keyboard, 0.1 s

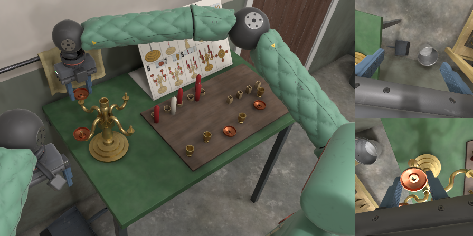R -249 803 826, 3 100 -2, 81 -1 58, 48. L -247 720 415, 0 100 0, -79 0 -62, 110. Base. Camera 1019, 5 74 68, 100 -7 0

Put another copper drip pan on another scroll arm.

R> f1 x3 L> d1
